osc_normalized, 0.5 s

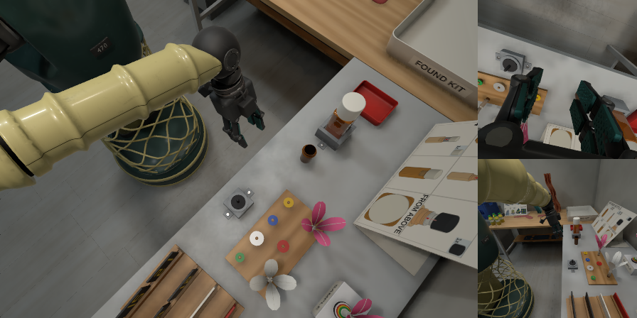R 655 86 183, 28 0 -96, 0 100 1, 52. Camera 860 -122 784, -26 22 -94, 74 67 -5

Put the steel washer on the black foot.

[0.488, -0.466, -0.289, 0.001, -0.202, -0.009, 0.07]
